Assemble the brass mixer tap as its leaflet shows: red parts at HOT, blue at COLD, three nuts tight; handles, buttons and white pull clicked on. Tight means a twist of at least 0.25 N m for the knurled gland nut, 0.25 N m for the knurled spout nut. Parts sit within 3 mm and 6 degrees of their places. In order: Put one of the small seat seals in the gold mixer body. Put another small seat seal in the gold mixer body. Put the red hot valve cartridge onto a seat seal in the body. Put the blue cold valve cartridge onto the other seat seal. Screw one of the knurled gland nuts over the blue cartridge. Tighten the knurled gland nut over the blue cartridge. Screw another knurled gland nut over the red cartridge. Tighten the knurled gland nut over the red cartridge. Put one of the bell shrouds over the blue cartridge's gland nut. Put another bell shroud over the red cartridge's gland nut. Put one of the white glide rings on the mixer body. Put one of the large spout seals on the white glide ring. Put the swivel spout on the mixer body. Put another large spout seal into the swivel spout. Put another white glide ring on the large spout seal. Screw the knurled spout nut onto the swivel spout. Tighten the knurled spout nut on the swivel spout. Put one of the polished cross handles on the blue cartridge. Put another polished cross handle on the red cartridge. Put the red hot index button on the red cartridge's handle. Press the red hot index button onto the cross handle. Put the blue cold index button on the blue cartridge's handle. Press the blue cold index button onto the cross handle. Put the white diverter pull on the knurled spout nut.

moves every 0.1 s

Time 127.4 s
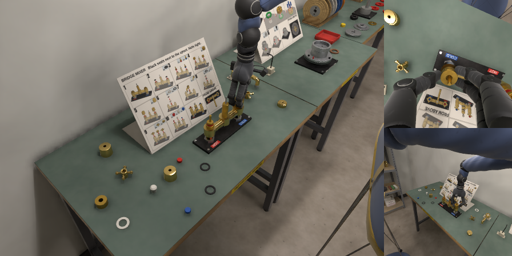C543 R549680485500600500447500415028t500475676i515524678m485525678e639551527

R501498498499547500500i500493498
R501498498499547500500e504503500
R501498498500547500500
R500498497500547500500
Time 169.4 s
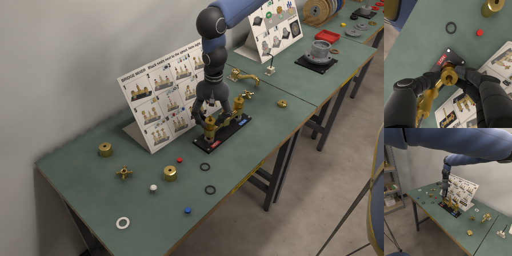C543 R520680454500600500401500516027t500475676i515524678m485525678e598557519

R501499499
hold
Rt500509497i500493498m500492498
Rt500504499i500496499m500496499
R501499499500499500500t500499500i500501500m500500499
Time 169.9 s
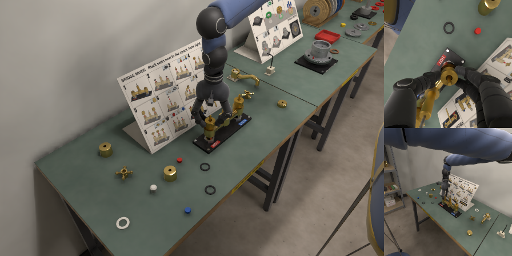C543 R520680454500600500402500519028t500474676i515525678m485526678e598557519

R501499499500496500500t500498500i500501500m500501500
R501499499500492500500t500497500i500503500m500503500
R500498499500481500500t500496500i500503500m500504500
R500498499501468500500t500496500i500505500m500505500e498494500
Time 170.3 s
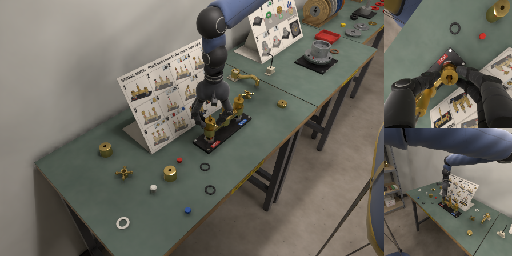C543 R520680454500600500400500497036t500470676i515528679m485529678e598557519

R500499499501459500500t500497500m500503500
R500498499500455500500t500498500m500501500e499494500
R501498499500453500500
R500498499500453501500e499491500
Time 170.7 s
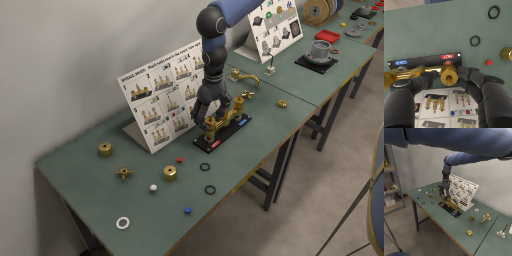C543 R520680454500600500425500434041t500468677i515531679m485531678e597554519

R501499499500453500500
R500498499501452500500
R500499499501452500500e498494500
R500499499500453500500
